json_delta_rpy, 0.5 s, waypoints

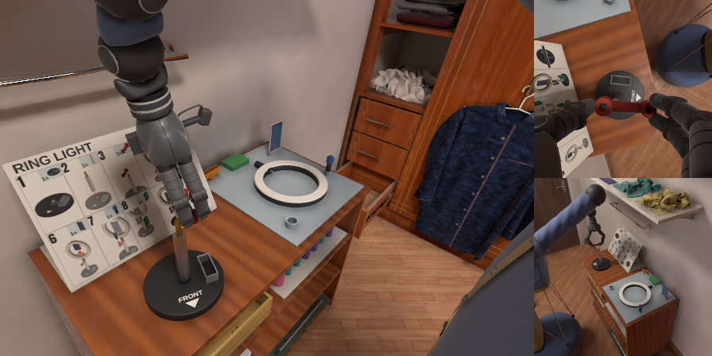R 599 184 264, -1 -19 -98, -98 18 -3, 74, tips 0 -49 176, 15 46 178, -15 48 178. Base. Camera 178 380 617, 60 -57 -56, -65 -75 7

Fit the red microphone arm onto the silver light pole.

{"arm": {"position": {"x": -7.2, "y": 22.6, "z": -26.3}, "rotation": {"roll": -0.3, "pitch": 1.9, "yaw": -1.8}, "grip": 0.39, "thumb": {"thumb_x": 0.0, "thumb_y": 23.0, "thumb_z": -3.9}, "index": {"index_x": 0.0, "index_y": -15.9, "index_z": -2.1}, "middle": {"middle_x": 0.0, "middle_y": -19.7, "middle_z": -2.8}}, "base": {"forward": 0.0, "left": 0.1, "turn_left": 0.0}}
